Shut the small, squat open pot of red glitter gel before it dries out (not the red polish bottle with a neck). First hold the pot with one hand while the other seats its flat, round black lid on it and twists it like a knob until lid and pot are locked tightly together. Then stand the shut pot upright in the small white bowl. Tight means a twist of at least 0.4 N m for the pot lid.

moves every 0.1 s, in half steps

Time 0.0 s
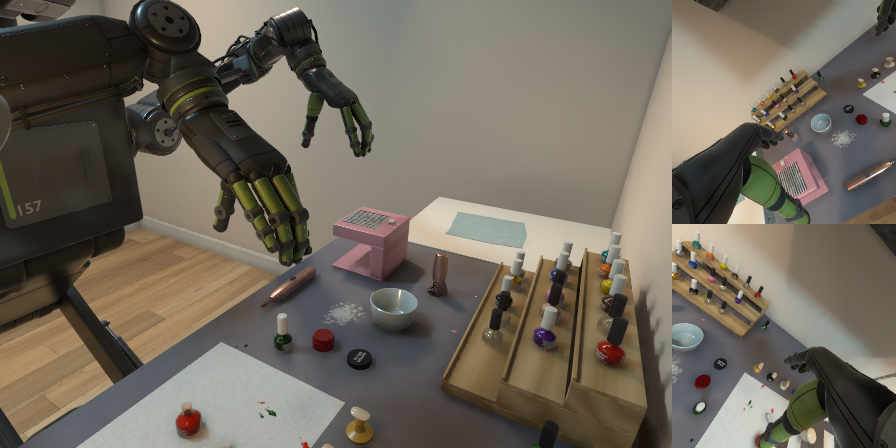C522 R479547357500600500586500449096t515488623i521606624m504606625r487607622l472604602e403515315 L497539440499600500414499551096t515512623i521394624m504394625r487393622l472396602e444503521

R497498499 L497498499
hold
Ri501500500r500489501l500498501
Ri502500500m501500500r500458494l502476507
Rm502500500r502436467l506446496
Rm502500500r503448447l507438468
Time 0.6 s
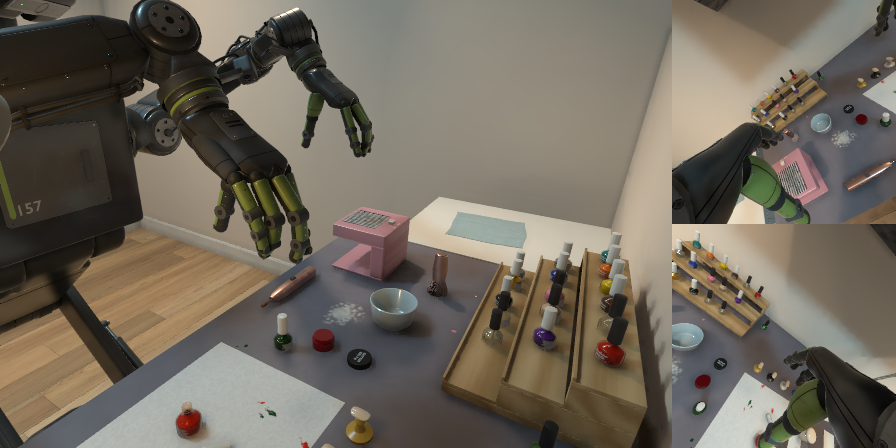C522 R479547357500600500586500449096t515488623i523605624m505606625r488564615l474579609e403515315 L497539440499600500414499551096t515512623i521394624m504394625r487393622l472396602e444503521

Ri501500500r502475456l504461454
Rl502488462
hold
Rr500501495l501500494
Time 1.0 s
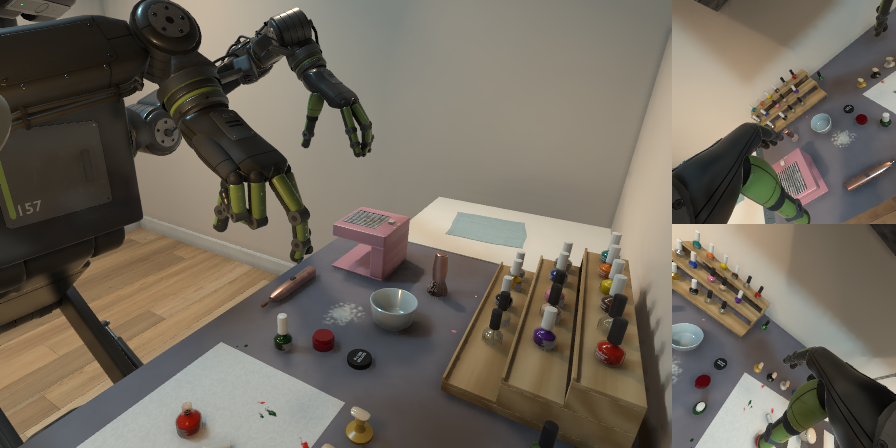C522 R479547357500600500586500449096t515488623i524605624m506606625r490539571l479539562e403515315 L497539440499600500414499551096t515512623i521394624m504394625r487393622l472396602e444503521

Rl500500498 Lm500502500
Li498500500m500519499r500511501l500502501
Li496500500m500544485r500542494l502524507
Li495500500m501556462r502564467l506554496
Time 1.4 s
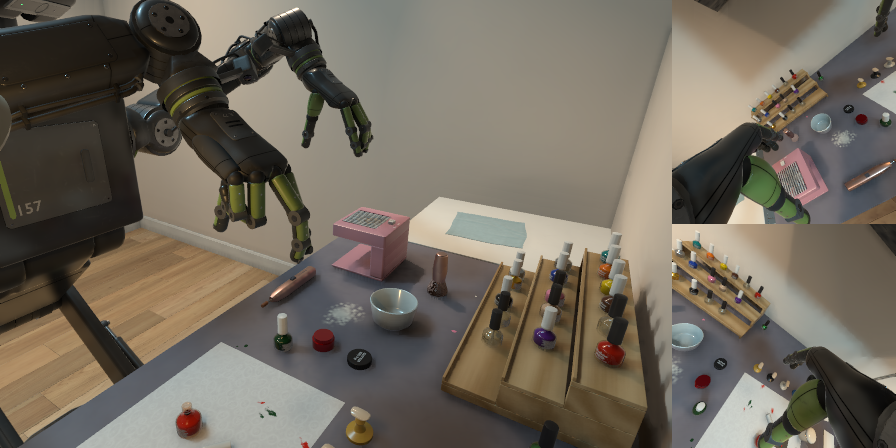C522 R479547357500600500586500449096t515488623i524605624m506606625r490540567l478539560e403515315 L497539440499600500414499551092t515512623i519394624m504415623r487408622l472402605e444503521

Lm502542456r503552448l507562468
Li498500500m502519468r502524454l504539454
Lr501504475l502512462
Lm501502493
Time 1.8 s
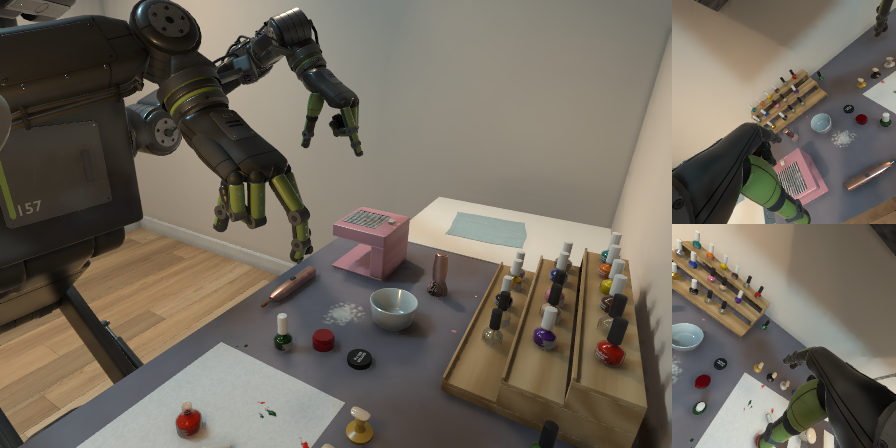C522 R479547357500600500586500449096t515488623i524605624m506606625r490540567l478539560e403515315 L497539440499600500414499551071t515512623i516396624m506456580r490460571l478462570e444503521

Rt500501500i500499500m500499500 Lt500499500i499501500m500500495r500500496l501500495
R492496496505500497500t500512501i500485501m500488500 Lt500489501i499511501r500500498l500500498
R486496490513500491500i500485501 Lt500488501
R478494486523500487500t500514501i500487500m500488500 Lt500485501i500515501l500500499
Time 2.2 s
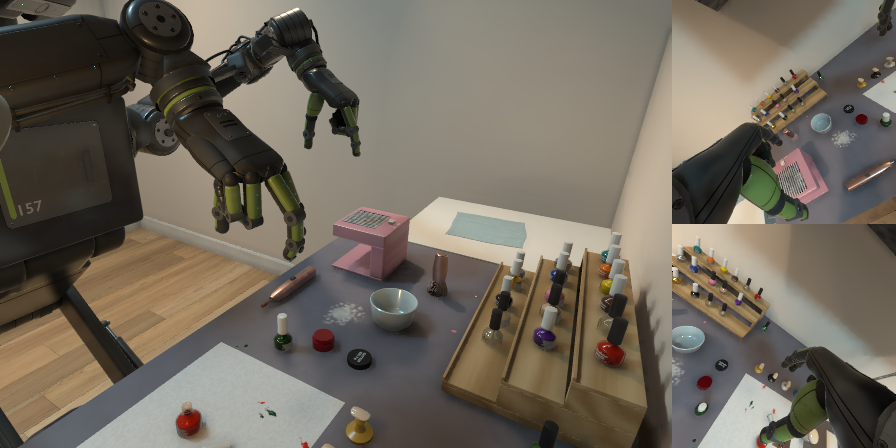C522 R478547356503600505586500450083t515497624i524593626m506597625r490540567l478539560e401517313 L497539441499600500414499551058t515504624i515404625m506456574r490460566l478461560e444503521

R473494482529500482500t500511500i500489500m500488500 Lt500487500i500513500
R469494480536500478500t500512500i500495500m500488500 Lt499494500i500502500
R468494478540500477500t500506500i500495500m500490500 Lt500487500i501512500m500500499r500499499l501500499
R464494476542500476500t500505500i500497500 Lt500495500i500504500m500501500r500499500l501500500
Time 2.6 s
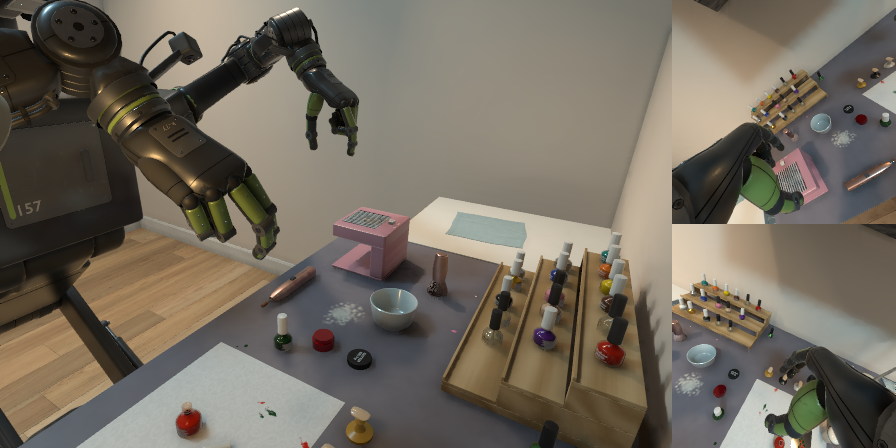C522 R473545353517594529586500449059t515510624i524584625m506584625r490540567l478539560e389525301 L497539440499600500414499551042t515492624i515413625m506456574r490460566l479461560e444504521

R461494476542500476500t500505500i500497500m500498500r500500499 Lt501487499i501515499m500500499r500500499l500500499
R459494475543500475500t501515499i500492500m500494499r500500497l501500498 Lt502472494i503527494m500500497r500500497l500500498
R460494474543500475500t500504500i500497500m500497500r500500499l501500499 Lt500502500i500498500m500500501r500500501l500500501
R461494476542500476500t500497500i500501500m500501500l501500500 Lm500500501l500500501
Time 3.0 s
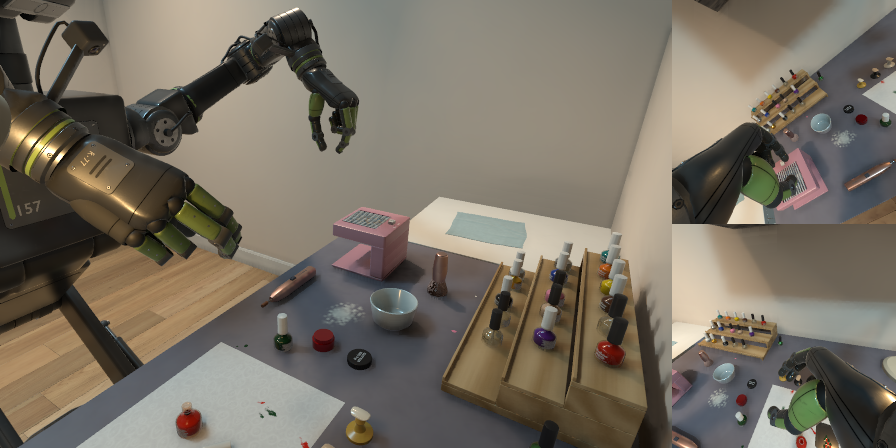C522 R465543349534575556586500449043t516520624i524578625m506578625r490540565l479539559e370538291 L497539440499600500414499551009t516470622i517436623m506456572r490460564l479461558e444504521

R461496476542500476500r500500501l500500501 Lr500500502
R461496476541500474500
R463496477542500473500
R465498481543498475500
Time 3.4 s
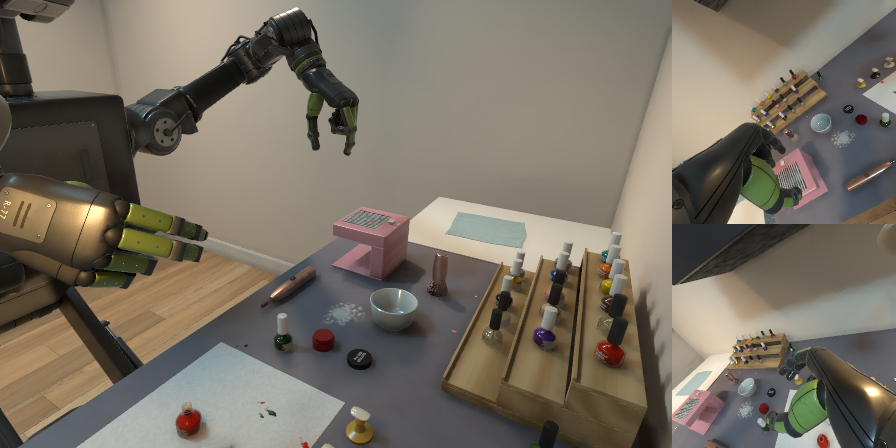C522 R458542344546547575586499449054t515512624i524581625m506581625r490540566l479539559e350547289 L497539440499600500414499551035t515488624i515419625m506456574r490460566l478461560e444504521

R469500483543498475500
R474498484539500476500
R477500487537500477500
R480500489532500480500
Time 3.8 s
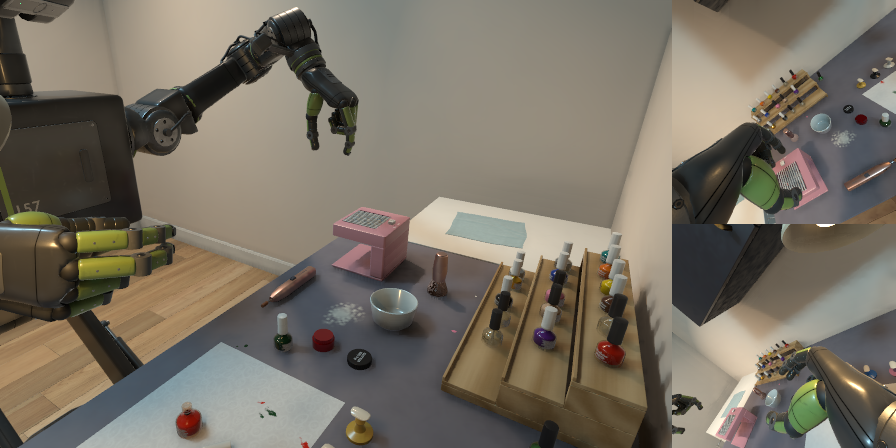C522 R452540342550519584586499449054t515512624i524581625m506581625r490540566l479539559e336552290 L497539440499600500414499551035t515488624i515419625m506456574r490460566l478461560e444504521

R486500490526500485500
R491498494516500491500
hold
hold
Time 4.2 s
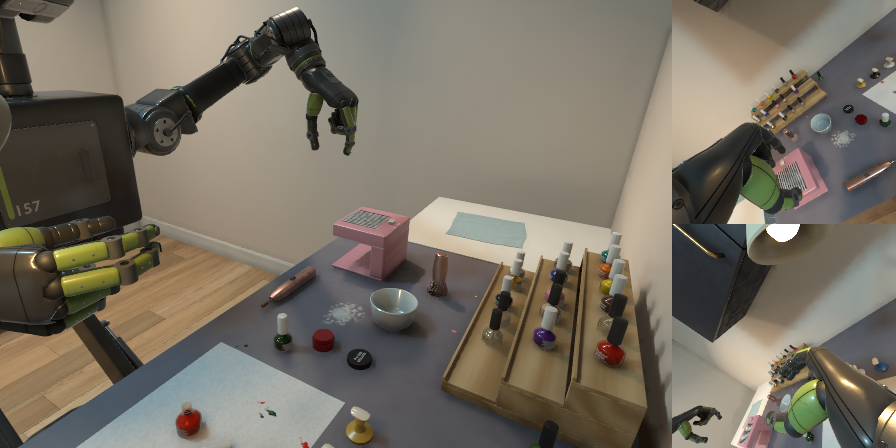C522 R450540340551500586586500449054t515512624i524581625m506581625r490540566l479539559e332553291 L497539440499600500414499551035t515488624i515419625m506456574r490460566l478461560e444504521

hold
hold
hold
L499496498
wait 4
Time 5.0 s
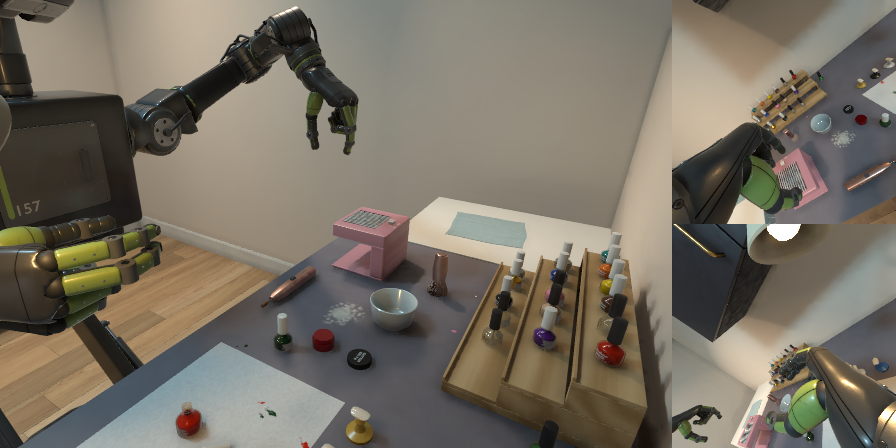C522 R450540340551500586586500449054t515512624i524581625m506581625r490540566l479539559e332553291 L497539440499600500414499551035t515488624i515419625m506456574r490460566l478461560e444503521

L501500504
L504500509497496499500
L509502516494494502500e495516511
L512504521492492503500e493520515
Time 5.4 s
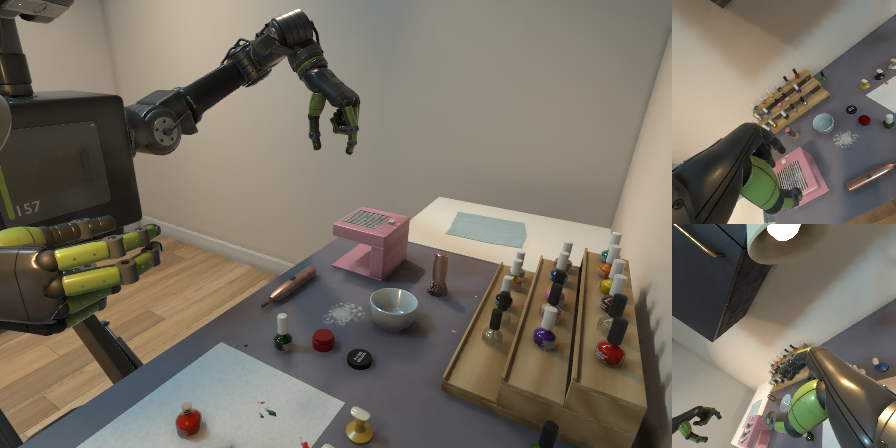C522 R450540340551500586586500449054t515512624i524581625m506581625r490540566l479539559e332553291 L498539443498600497413500549035t515488624i515419625m506456574r490460566l478461560e444505523

L514506524491492504500e494526516
L515510526489492502500e495534518
L515514526488490503500e496542519
L517518525486490507500e500548517
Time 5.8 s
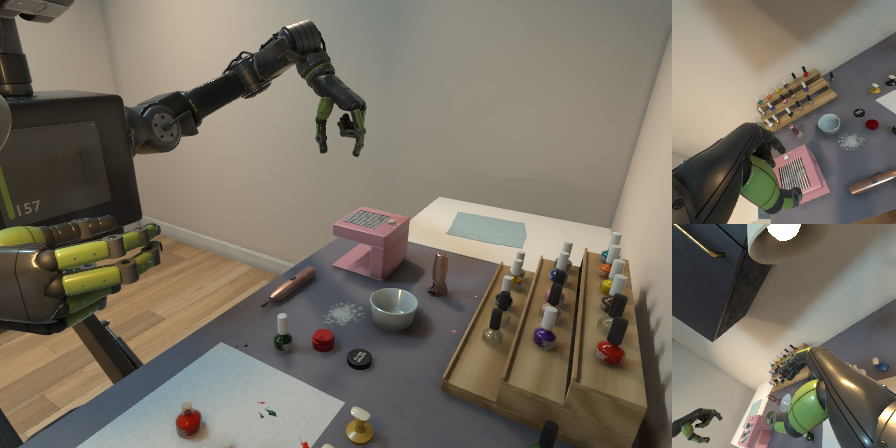C522 R450540340551500586586500449054t515512624i524581625m506581625r490540566l479539559e332553291 L501542447497599490410501543035t515488624i515419625m506456574r490460566l478461560e443513527

L519524521484490509500e503554515
L518528512484492509500e506560513
L517532503484494509500e510562508
L516536491484498509500e516562501
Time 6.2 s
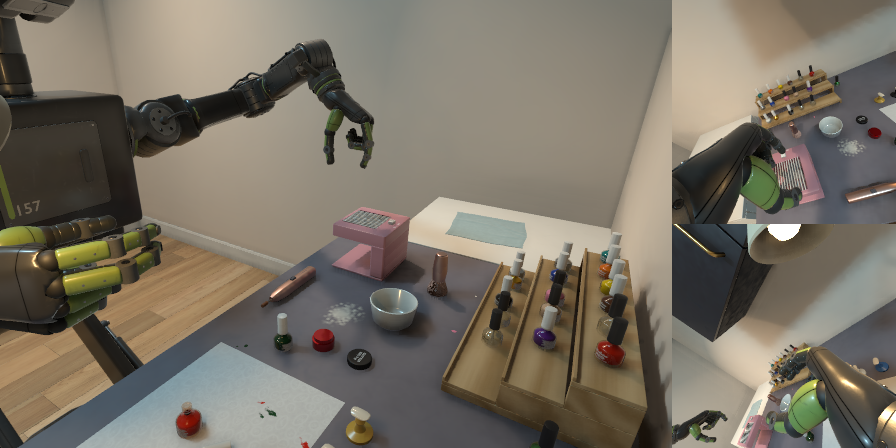C522 R450540340551500586586500449054t515512624i524581625m506581625r490540566l479539559e332553291 L505549449490596475407500538035t515488624i515419625m506456574r490460566l478461560e444526529

L514536478484500509500e526560489
L514536464485504510500e535564483
Re500496500 L511536449487508509500e540560473
L506532435488510508500e544550465
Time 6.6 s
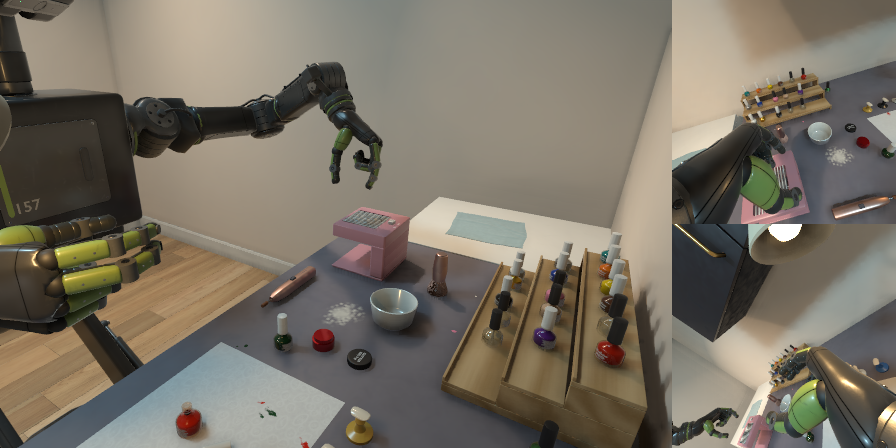C522 R450540340551500586586500449054t515512624i524581625m506581625r490540566l479539559e332553291 L508557440482592466409498542035t515488624i515419625m506456574r490460566l478461560e451539525

L500526422492514506500e548544457
L496518413495516503500e555532445
L493512405498518501500e556518440
L488506401502520499500e555508435
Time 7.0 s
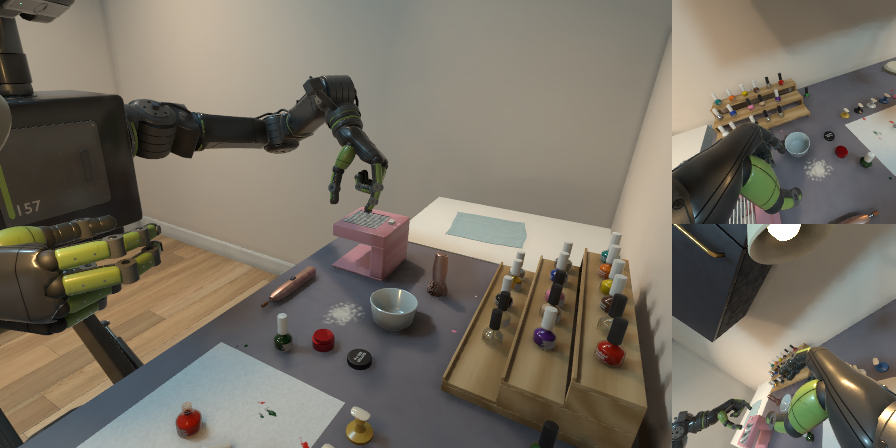C522 R450540340551500586586500449054t515512624i524581625m506581625r490540566l479539559e332553291 L507560424476591466414497551035t515488624i515419625m506456574r490460566l478461560e462546514

L482500403504520495500e551496436
L477494407507520493500e548482433
L476490412508520490500e542476435
L477488417511520488500e538468435
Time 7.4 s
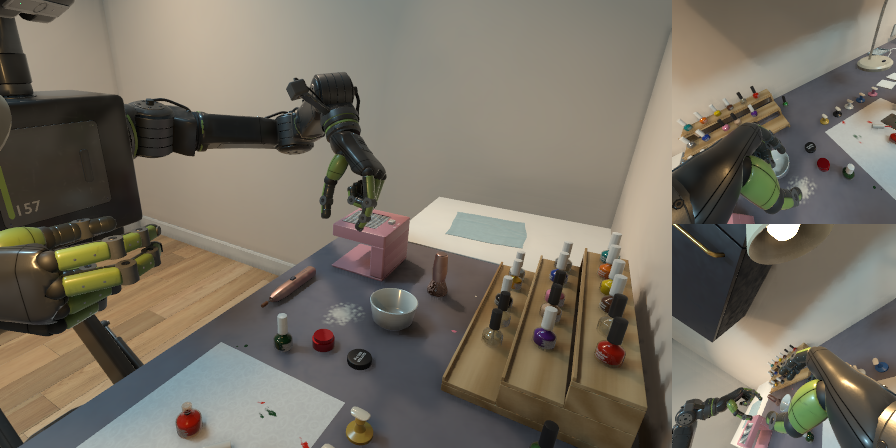C522 R450540340551500586586500449054t515512624i524581625m506581625r490540566l479539559e332553291 L502560401476594475424498565035t515488624i515419625m506456574r490460566l478461560e473544499

L476488427513518487500e534460436
L477484435513516484500e527458440
L479484444515512483500e518452449
L483484454512510482500e513448452
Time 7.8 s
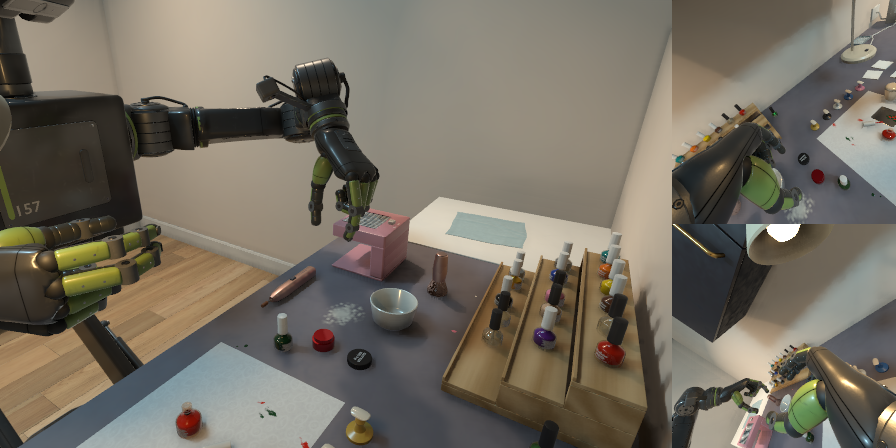C522 R450540340551500586586500449054t515512624i524581625m506581625r490540566l479539559e332553291 L498558388485598488432499573035t515488624i515419625m506456574r490460566l478461560e479534486

L486486461513510484500e509458460
L488486469511508485500e506460462
L491490477510506486500e503466469
L493488483508504487500e501472477
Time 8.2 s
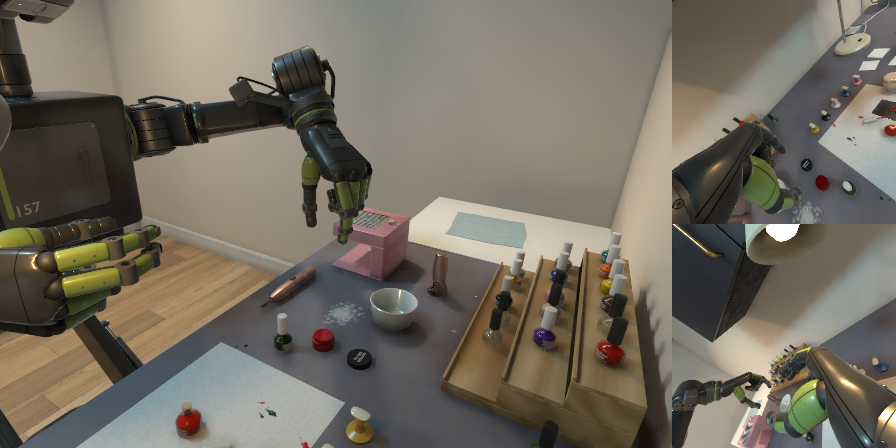C522 R450540340551500586586500449054t515512624i524581625m506581625r490540566l479539559e332553291 L497555382496600497436500577035t515488624i515419625m506456574r490460566l478461560e480525478

L495490489508502490500e500476483
L495494493505502494500e499484488
L499496498e499492496
hold
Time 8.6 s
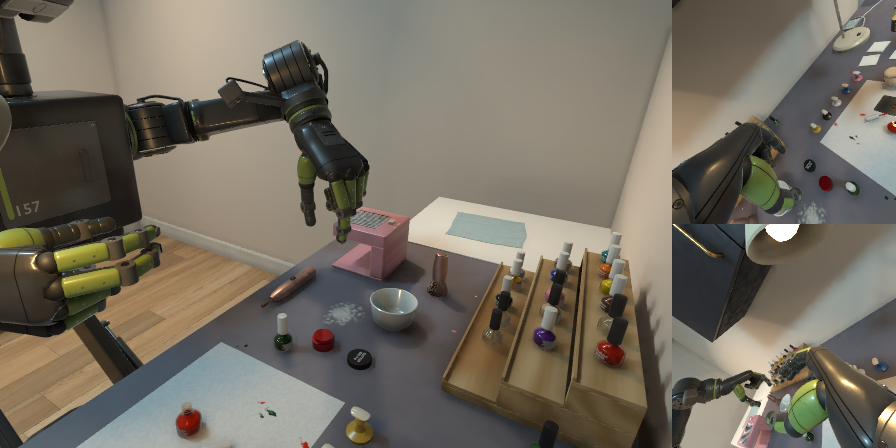C522 R450540340551500586586500449054t515512624i524581625m506581625r490540566l479539559e332553291 L496554381500600500437499577035t515488624i515419625m506456574r490460566l478461560e480522475

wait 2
L498498501
hold
L498518501
L498546501499500498500
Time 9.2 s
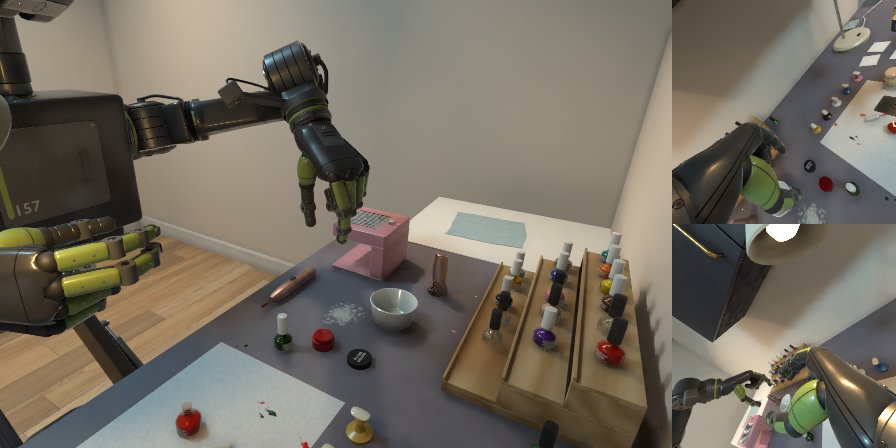C522 R450540340551500586586500449054t515512624i524581625m506581625r490540566l479539559e332553291 L496556381500600500437500577035t515488624i515419625m506456574r490460566l478461560e480522475

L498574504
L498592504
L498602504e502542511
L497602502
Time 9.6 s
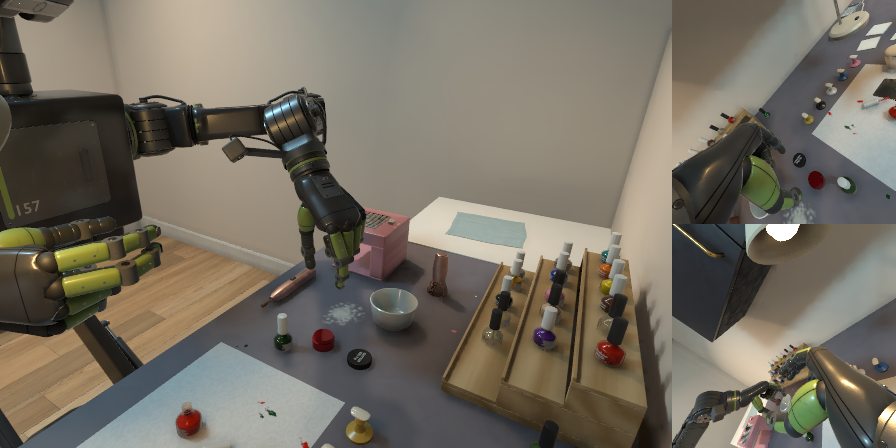C522 R450540340551500586586500449054t515512624i524581625m506581625r490540566l479539559e332553291 L496575381500600500437500577035t515488624i515419625m506456574r490460566l478461560e481531477

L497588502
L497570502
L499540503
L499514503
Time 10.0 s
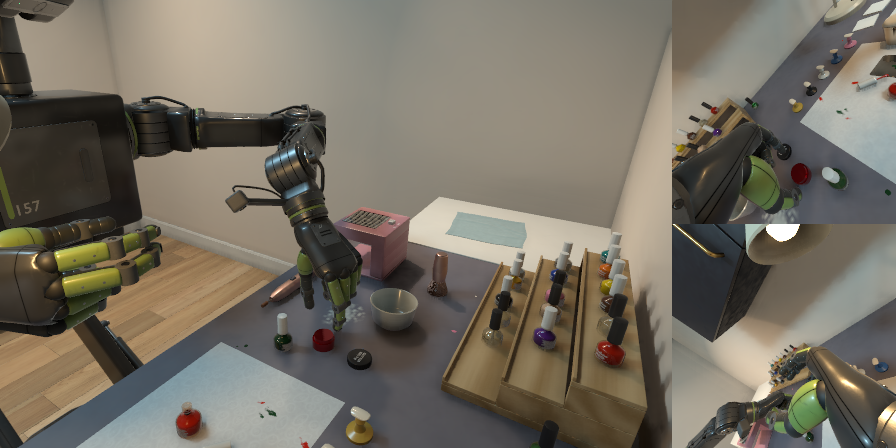C522 R450540340551500586586500449054t515512624i524581625m506581625r490540566l479539559e332553291 L496590381500600500437500578035t515488624i515419625m506456574r490460566l478461560e481538477

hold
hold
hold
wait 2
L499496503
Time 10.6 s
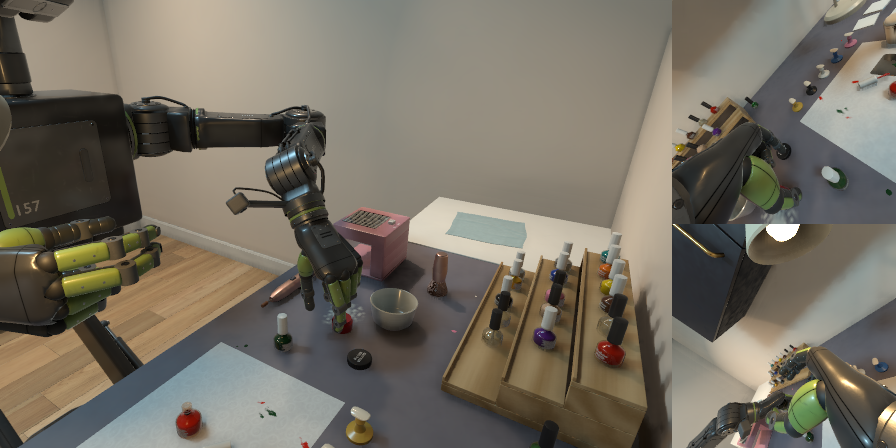C522 R450540340551500586586500449054t515512624i524581625m506581625r490540566l479539559e332553291 L496591381500600500437500577035t515488624i515419625m506456574r490460566l478461560e481538477

hold
hold
hold
L502498506500492500500
L506498513500484500500
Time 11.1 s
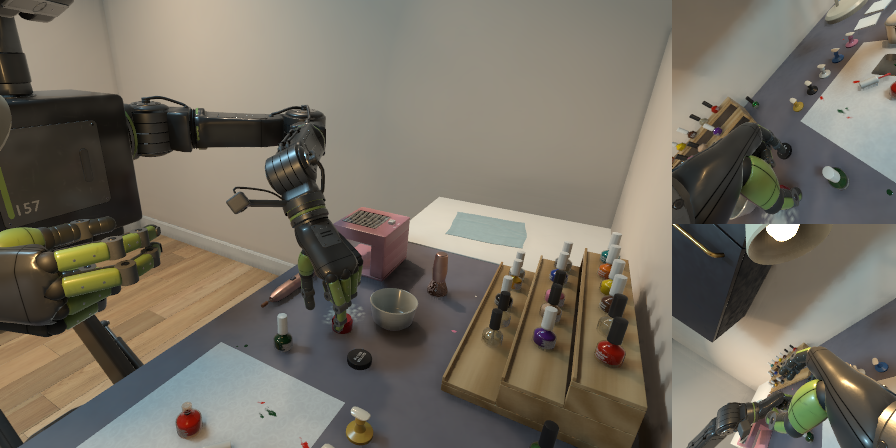C522 R450540340551500586586500449054t515512624i524581625m506581625r490540566l479539559e332553291 L496590382500600500435500576035t515488624i515419625m506456574r490460566l478461560e481538478

L510500518500476500500
L512500521499470498500
L512500521500466500500e501494502
L512498521500466500500
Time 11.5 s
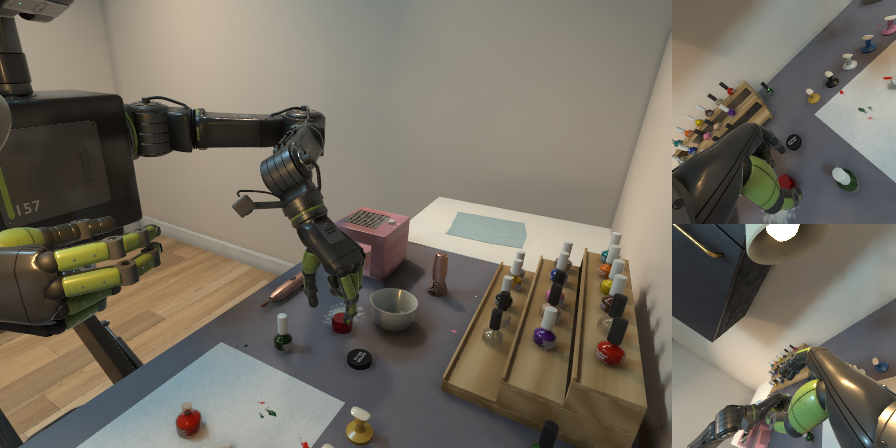C522 R450540340551500586586500449054t515512624i524581625m506581625r490540566l479539559e332553291 L499591386500600500421500561035t515488624i515419625m506456574r490460566l478461560e481538478

L509498520500466500500
L509500520500466500500
L511500519500468500500
L511500519500468500500
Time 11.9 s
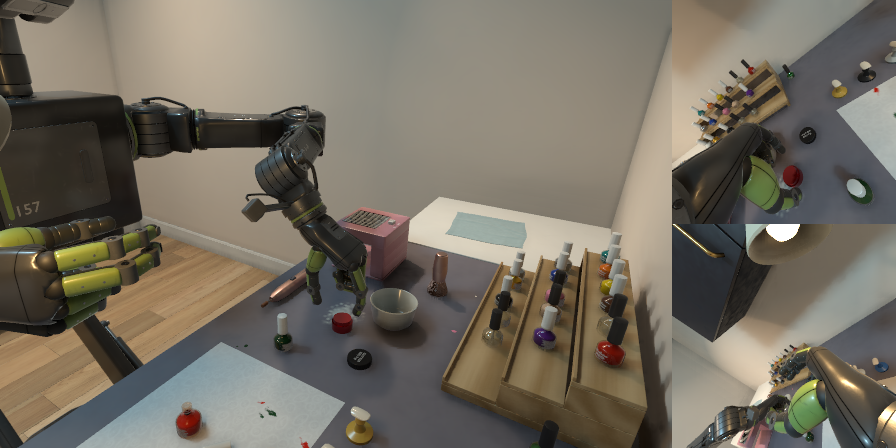C522 R450540340551500586586500449054t515512624i524581625m506581625r490540566l479539559e332553291 L501591390500600499408500539035t515488624i515419625m506456574r490460566l478461560e481538477

L510498518500472500500
L506500513500480500500
L503500508500490500500
hold
